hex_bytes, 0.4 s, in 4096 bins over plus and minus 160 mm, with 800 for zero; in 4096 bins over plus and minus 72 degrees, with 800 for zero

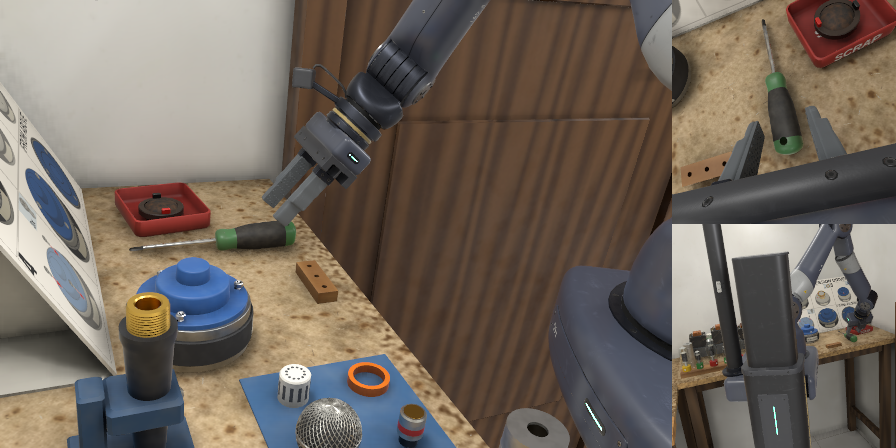R -35 337 761, -60 77 -22, -34 0 94, 45. Camera 392, 5 42 90, 99 -11 0

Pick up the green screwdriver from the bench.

7437D99097ED800816962
